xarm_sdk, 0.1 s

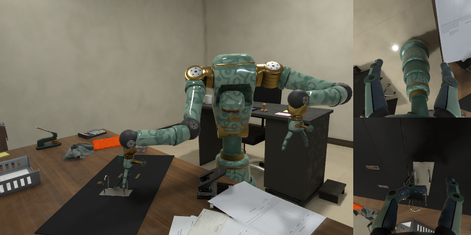R 338 -437 814, -22 -15 -96, 97 -12 -21, 31, tips 0 13 77, 0 55 94. L 314 181 913, 0 0 -100, 34 -94 0, 83, tips 0 50 96, 0 -49 97. Camera 1182 -169 1241, -97 -8 -23, -7 100 -6
right.set_servo_cartesian([338.4, -437.1, 813.7, -167.8, 10.1, 85.4])
right.set_gripper_position(319)
right.move_thumb(0.0, 12.7, 76.7)
right.move_index(0.0, 54.9, 93.9)
left.set_servo_cartesian([313.7, 181.0, 913.3, 179.9, 0.1, 19.9])
left.set_gripper_position(850)
left.move_thumb(0.0, 49.7, 96.4)
left.move_index(0.0, -49.4, 96.7)

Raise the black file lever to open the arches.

right.set_servo_cartesian([338.0, -445.5, 821.0, -167.7, 10.1, 85.4])
right.set_gripper_position(338)
right.move_thumb(0.0, 10.7, 71.7)
right.move_index(0.0, 54.3, 94.4)
left.set_servo_cartesian([313.7, 180.9, 913.3, 179.9, 0.1, 19.9])
